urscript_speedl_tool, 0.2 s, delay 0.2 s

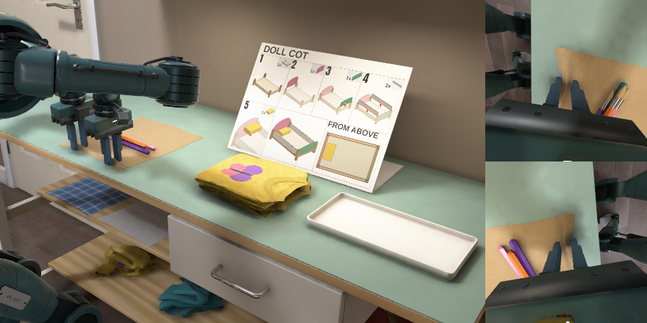R -321 555 1231, 1 100 1, -64 1 -77, 20. L -431 555 1322, 1 100 1, 64 -2 77, 20. Base. Camera 568, 1 41 91, 100 -1 0

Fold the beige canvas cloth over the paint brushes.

speedl(in_tool([-0.001, -0.026, 0.002, -0.02, 0.00, 0.00]), a=5) # right
rq_move(239) # right
speedl(in_tool([0.000, 0.024, 0.002, 0.03, -0.02, 0.00]), a=5) # left
rq_move(238) # left
set_base([0.000, 0.000, 0.00])
